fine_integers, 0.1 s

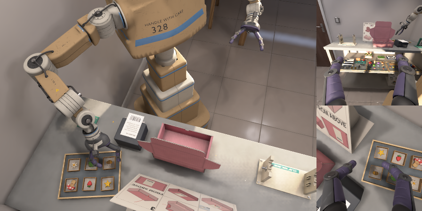R 442 -520 129, 48 -5 -88, -25 -97 -8, 63, tips 0 -41 146, 0 39 147. L 273 309 150, 67 -74 -7, -74 -67 8, 126, tips 0 75 146, 0 -74 147. Base. Camera 812 -401 1060, -46 17 -87, 49 87 -9
44193,-51951,12895,-30014,4058,-7724,6331,0,-4056,14624,0,3935,14667,27322,30912,15033,18029,-7151,16169,12610,0,7457,14601,0,-7410,14652,0,0,0

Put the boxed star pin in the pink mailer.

46658,-56061,10135,-30762,6028,-7307,6387,0,-4038,14622,0,3954,14676,27368,30904,15016,18015,-7147,16180,12610,0,7458,14600,0,-7410,14652,-2,1,1
